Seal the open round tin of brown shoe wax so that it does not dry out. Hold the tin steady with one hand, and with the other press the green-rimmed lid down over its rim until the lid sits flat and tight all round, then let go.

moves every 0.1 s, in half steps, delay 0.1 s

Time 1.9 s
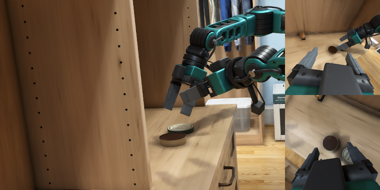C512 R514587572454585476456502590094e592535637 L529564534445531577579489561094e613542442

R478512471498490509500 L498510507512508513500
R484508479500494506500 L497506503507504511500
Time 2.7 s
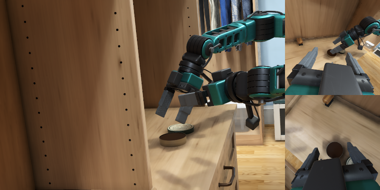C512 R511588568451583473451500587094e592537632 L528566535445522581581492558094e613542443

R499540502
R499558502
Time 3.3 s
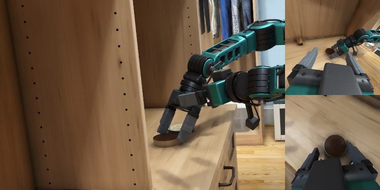C512 R510603568451583472451500587094e592546632 L528566535445522581581492558094e613542443

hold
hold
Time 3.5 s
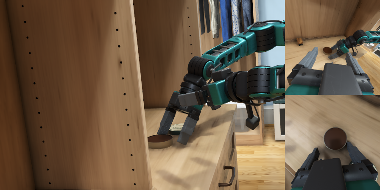C512 R510604568451583472451500587094e592546632 L528566535445522581581492558094e613542443

hold
R498488501 L499502498503502503500
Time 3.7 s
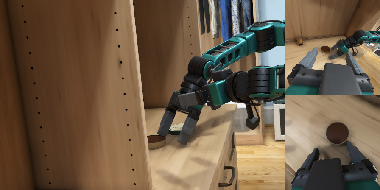C512 R510603568451583472451500587094e592546632 L528566535445522581581492558094e613542443

R498476499 L498506501506504509500
R493466498500502500500e499480496 L498508509510506514500e502524499
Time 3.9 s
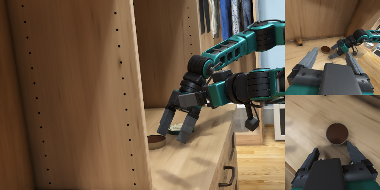C512 R510601568451583472451500587094e592545632 L528567535446519582582493556094e613544442

R485452498499504502500 L498512515515510519500e510612514
R470452497498510507500 L501522520521514525500e512650528
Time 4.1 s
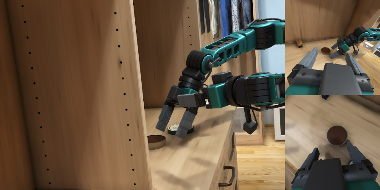C512 R508595568450582473452500588094e591541631 L528567536447511584584497554094e614553443

R451478494497518511500 L500522516517510516500e508612531
R443496496493520514500 L499510504507504511500
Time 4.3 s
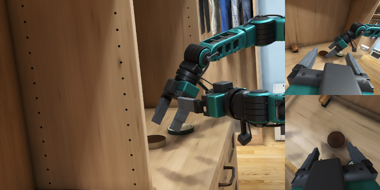C512 R503592567445580475458499591094e591541626 L527569538450502587587499550094e615567447

R452518498495518512500
R467534498496512509500
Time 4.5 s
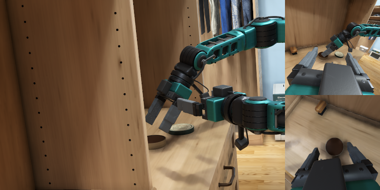C512 R498594567440577477464500593094e591543621 L528570538451500587587501549094e615570448

R485546498 L498500499
R496542501
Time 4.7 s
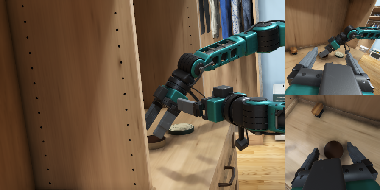C512 R496599567438576478466500594094e592547618 L528570538451500587587501549094e615569448

R498528501
R499516498
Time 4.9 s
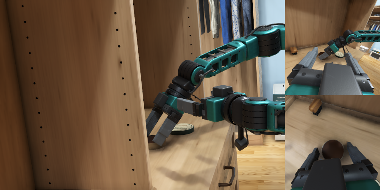C512 R496602567438575478466500594094e592549617 L528570538451500587587501549094e615569448

hold
hold
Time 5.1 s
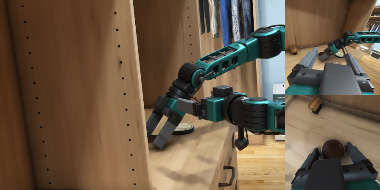C512 R496603567438575478466500594094e592549617 L528570538451500587587500549094e615569448

hold
R501500502500502500466
hold
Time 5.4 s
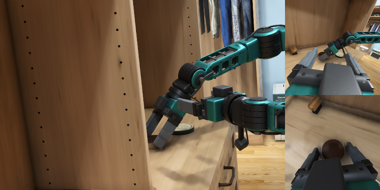C512 R496603567438575478466500594094e592549617 L528570538451500587587500549094e615569448

hold
hold
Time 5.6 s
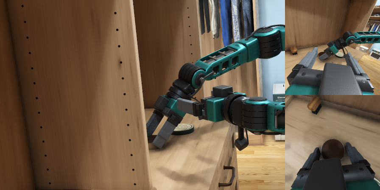C512 R496603567438575478467500594078e592549617 L528570538451500587587500549094e615569448

hold
hold
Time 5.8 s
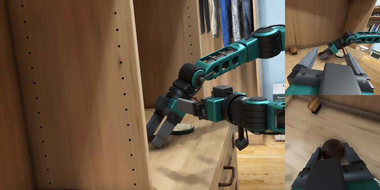C512 R496603567438575478467500594074e592549617 L528570538451500587587500549094e615569448

R501494498
R503486497
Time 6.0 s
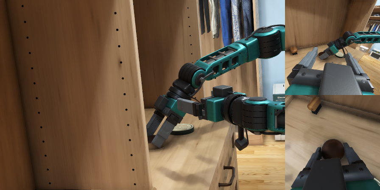C512 R496603567438575478467500594074e592549617 L528570538451500587587500549094e615569448

R511468493500498500500
R519448487500496500500
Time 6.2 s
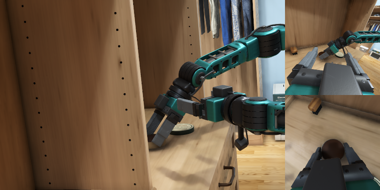C512 R496601567438575478467500594074e592546619 L528570538451500587587500549094e615569448

R530434480500494500500
R540424473500490500500
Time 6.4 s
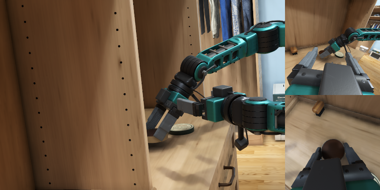C512 R499594565438575477465500594074e591541623 L528570538451500587587500549094e615569448

R547418467500488500500
R552416463499486498500
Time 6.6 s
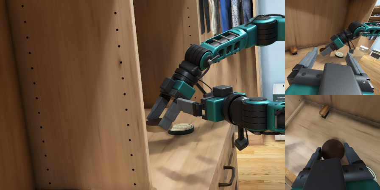C512 R504586562439575475461500592074e591535626 L528570538451500587587500549094e615569448

R552418463499486498500
R547426467500488500500
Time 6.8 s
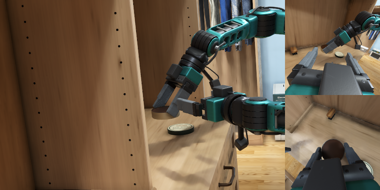C512 R510576558441575471457500590074e592530628 L528570538451500587587500549094e615569448

R537442474500490500500
R524460481
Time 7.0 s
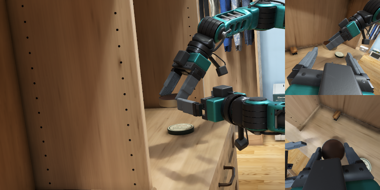C512 R515569554442575469453500588074e593526629 L528570538451500587587500549094e615569448

R514478490500496500500
R507490494
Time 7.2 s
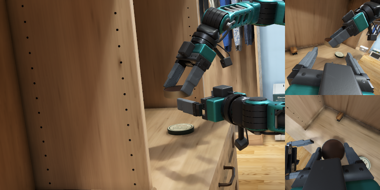C512 R517565553443575468451500587074e593524629 L528570538451500587587500549094e615569448

hold
hold
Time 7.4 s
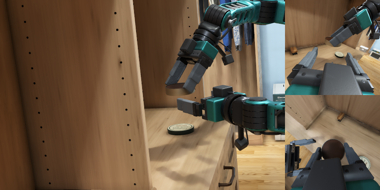C512 R518564552443575468451500587074e593524629 L528570538451500587587500549094e615569448

hold
L493500512
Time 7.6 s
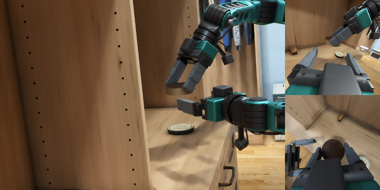C512 R517564552443575468451500587074e593524629 L528570538451500587587500549094e615569448

L484500527e477518516
L474498544e462528529
